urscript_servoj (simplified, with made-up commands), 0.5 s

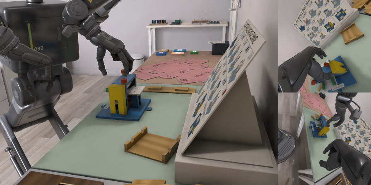R joints 69 59 -45 117 103 -81 -26, 405 -186 172, 0 0 -100, 17 99 0, 15, tips 15 26 124, 15 67 126, 7 44 74, -10 40 66, -21 39 59. L joints 129 11 -112 114 87 -96 124, 426 64 170, -7 17 -98, -85 -53 -3, 60, tips 15 -9 124, 24 -84 125, 6 -85 125, -10 -40 66, -21 -39 60. Torso joints 205. Base. Camera 1099 -456 402, -69 64 -34, 69 72 -5
right: servoj([1.2093, 1.0237, -0.7863, 2.0478, 1.7896, -1.4142, -0.4484])
right: rq_move(216)
right: set_thumb([0.015, 0.026, 0.124])
right: set_index([0.015, 0.067, 0.126])
right: set_middle([0.007, 0.044, 0.074])
right: set_ring([-0.010, 0.040, 0.066])
right: set_little([-0.021, 0.039, 0.059])
left: servoj([2.2448, 0.1991, -1.9578, 1.9899, 1.5267, -1.6684, 2.1707])
left: rq_move(95)
left: set_thumb([0.015, -0.009, 0.124])
left: set_index([0.024, -0.084, 0.125])
left: set_middle([0.006, -0.085, 0.125])
left: set_ring([-0.010, -0.040, 0.066])
left: set_little([-0.021, -0.039, 0.060])
set_torso([0.205])
set_base([0.000, 0.000, 0.0000])

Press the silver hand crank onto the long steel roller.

right: servoj([1.2563, 1.0082, -0.7713, 2.0333, 1.8185, -1.4579, -0.4225])
right: rq_move(217)
right: set_index([0.016, 0.068, 0.125])
right: set_middle([0.007, 0.044, 0.073])
right: set_little([-0.020, 0.039, 0.058])
left: servoj([2.2788, 0.2145, -1.9222, 1.9753, 1.5637, -1.6963, 2.1270])
left: set_index([0.024, -0.083, 0.125])
